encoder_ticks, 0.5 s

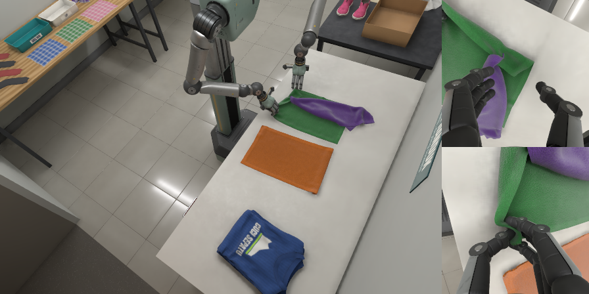R joints -19 25 -30 110 -13 -54 48, 360 -106 841, 38 23 -90, 92 0 39, 0, tips 0 -9 143, 23 -6 144, 0 9 149, -23 -7 141. L joints 71 29 -109 105 -63 -25 89, 406 107 918, 4 -4 -100, -30 95 -5, 73, tips 0 46 145, 23 -45 147, 0 -45 147, -23 -44 147. Torso joints 939. Base. Camera 885 -1111 2266, -40 37 -84, 82 56 -14
1834,2331,1710,3298,1906,1437,2597,0,0,-9,143,23,-6,144,0,9,149,-23,-7,141,2854,2383,804,3245,1336,1762,3066,73,0,46,145,23,-45,147,0,-45,147,-23,-44,147,939,0,0,2048

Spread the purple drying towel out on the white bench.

1831,2331,1718,3297,1892,1444,2605,0,0,9,132,23,-12,140,0,-9,140,-23,-8,141,2873,2263,775,3133,1317,1826,2934,73,0,47,145,23,-45,147,0,-45,147,-23,-45,147,939,0,0,2048
